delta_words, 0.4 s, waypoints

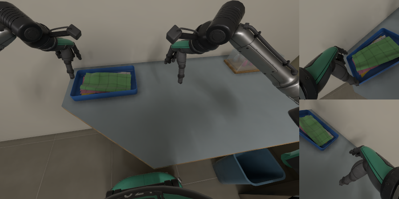R 95 292 364, -8 100 -2, -30 0 95, 96, tips 15 -12 123, 21 104 125, 4 106 125, -13 106 122, -28 104 102. L -291 309 401, -4 100 0, 10 1 -99, 72, tips 15 12 123, 15 -105 124, 6 -44 74, -10 -40 66, -21 -39 59. Base. Head -9 46. Camera 471, 1 80 61, 100 -2 0

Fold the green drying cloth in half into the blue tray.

R right 0t500500500i500502499m500500500r500500500l500499500 L left 14 up 10 near 52 cw 2 tipright 4 close 1t500500501i500500500m500500500r500500500l500500499 B500500500 E499500
